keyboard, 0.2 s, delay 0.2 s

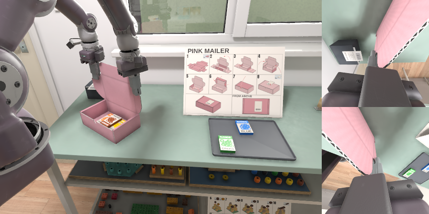R -102 344 677, 6 100 -4, 83 -3 55, 2. L -292 343 833, -4 100 6, -38 4 -92, 2. Base. Camera 524, -2 52 85, 100 4 0

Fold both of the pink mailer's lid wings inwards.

R> a4 s1 e9 x2 L> s4 q8 x2
